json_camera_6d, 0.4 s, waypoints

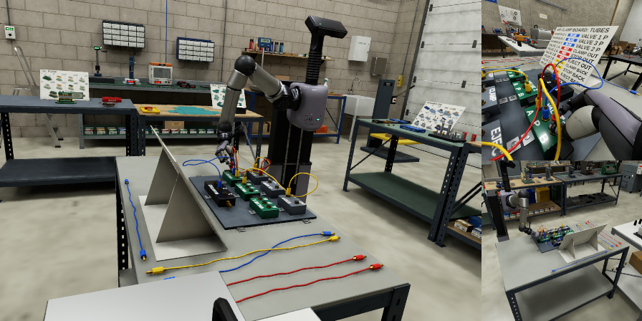R -43 14 1417, 47 87 -18, -61 17 -78, 3, tips 13 28 104, 13 50 105, 5 37 55, -8 35 48. Base. Camera 503, 8 -95 -29
{"arm": {"position": [-0.043, 0.014, 1.417], "rotation": [0.645, -0.471, -0.602, -0.606, 0.165, -0.778], "gripper": 0.003, "thumb": [0.013, 0.028, 0.104], "index": [0.013, 0.050, 0.105], "middle": [0.005, 0.037, 0.055], "ring": [-0.008, 0.035, 0.048]}, "base": [0.000, 0.000, 0.000]}

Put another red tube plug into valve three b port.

{"arm": {"position": [-0.043, 0.015, 1.418], "rotation": [0.736, -0.243, -0.631, -0.610, 0.165, -0.775], "gripper": 0.000, "thumb": [0.014, 0.036, 0.102], "index": [0.014, 0.042, 0.102], "middle": [0.005, 0.037, 0.055], "ring": [-0.008, 0.034, 0.049]}, "base": [0.000, 0.000, 0.000]}
